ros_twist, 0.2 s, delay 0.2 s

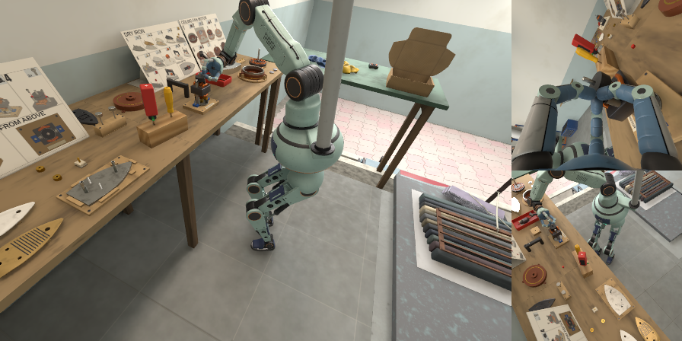R 403 -211 970, 39 91 -13, -4 -12 -99, 2, tips 0 -10 132, 8 4 132, -8 4 132. Base. Camera 193 950 1412, -7 -75 -66, -99 0 10

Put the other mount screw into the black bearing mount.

twist: {linear: {x: 0.001, y: 0.002, z: -0.004}, angular: {x: 0.00, y: 0.00, z: 0.00}}
gripper: {position: 0.000}
thumb: {thumb_x: 0.000, thumb_y: 0.000, thumb_z: 0.000}
index: {index_x: 0.000, index_y: 0.000, index_z: 0.000}
middle: {middle_x: 0.000, middle_y: 0.000, middle_z: 0.000}
cmd_vel: {linear: {x: 0.000, y: 0.000}, angular: {z: 0.00}}
